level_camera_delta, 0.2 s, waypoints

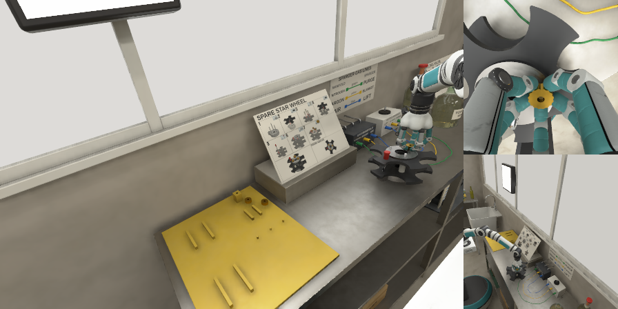R 657 540 839, 0 100 0, 45 0 -90, 22, tips 0 -19 145, 18 -6 145, 11 15 145, -11 15 146, -18 -5 145. Base. Camera 1489, -8 48 87, 99 16 0

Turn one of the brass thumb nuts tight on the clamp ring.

R500498500500553500485t500517490i477507485m487480485r514479484l524508484 B500500500
